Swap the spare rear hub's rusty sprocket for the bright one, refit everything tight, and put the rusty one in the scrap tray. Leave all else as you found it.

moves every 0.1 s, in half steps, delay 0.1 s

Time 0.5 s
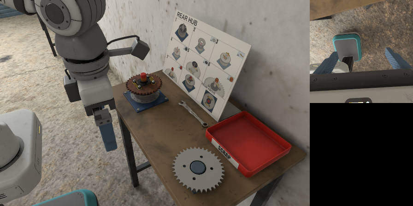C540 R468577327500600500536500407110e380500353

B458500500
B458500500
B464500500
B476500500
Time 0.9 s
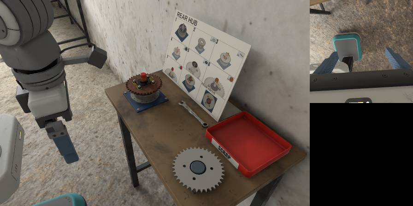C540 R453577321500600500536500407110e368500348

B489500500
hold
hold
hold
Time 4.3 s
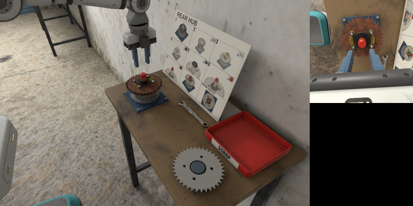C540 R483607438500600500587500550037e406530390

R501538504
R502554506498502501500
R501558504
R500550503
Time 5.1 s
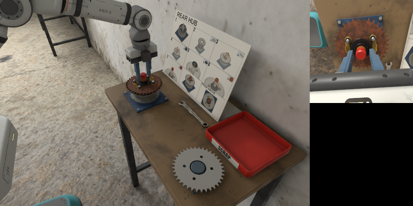C540 R483621439500600500588500548037e409534392

R500500500500500500464
hold
hold
hold
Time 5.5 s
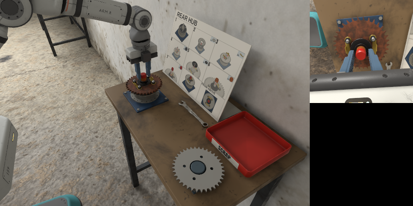C540 R483622439500600500588500548028e409534392

hold
hold
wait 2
R501480502
R503460498
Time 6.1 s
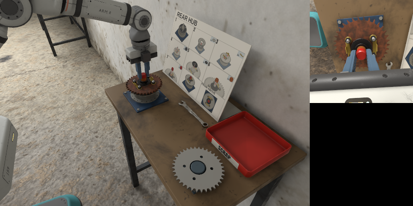C540 R483622439499600499588501548023e409534392

R517440483
R533440461
R553472441
R563494426
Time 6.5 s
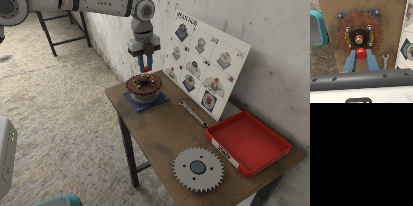C540 R488612434500600500587500548023e409532390

R565514420
R566526421
R564538425
R559550429
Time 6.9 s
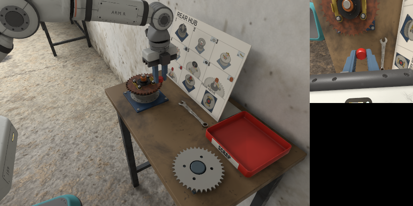C540 R502615418500600500587501548023e417537383

R552566436
R545578447
R535586459
R524588472
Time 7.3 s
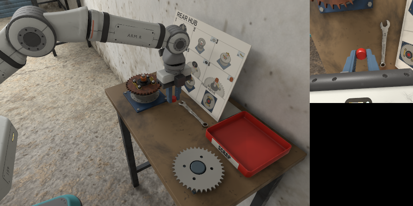C540 R513632405499600500587501548023e428550378

R514580485
R505568494502500499500
R500550497
R499534498500500500513
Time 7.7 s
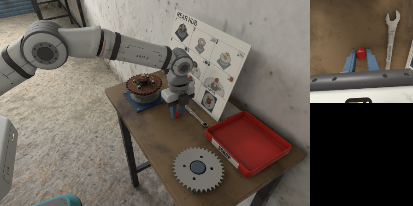C540 R515646402500600500588500548023e431556377

R500518500
hold
hold
hold
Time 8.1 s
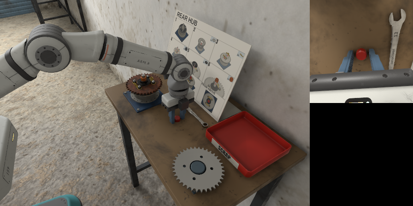C540 R515649402500600500588500548036e432558378

hold
R500480500
R498458501
R494432505
R488418511
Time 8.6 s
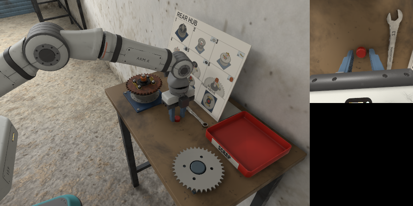C540 R515645403500600500588500548036e431556377

R479410523
R470412537
R456420552
R448432561
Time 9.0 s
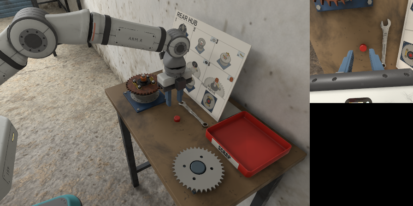C540 R511627407500600500588500548036e425547379

R441446568
R437460574
R433474577
R431486578
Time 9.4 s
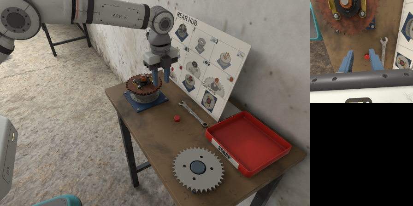C540 R497615423500600500588500548036e414535385

R434500576
R442514570
R462536546
R481550521
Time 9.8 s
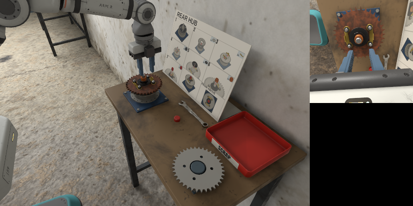C540 R484616438500600500588500548036e408533392

R494548505
R498534501
R500516500
hold
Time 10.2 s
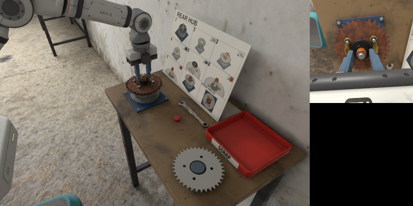C540 R483625440500600500588500548036e409535393

hold
R499500498500500500464
hold
R500500500
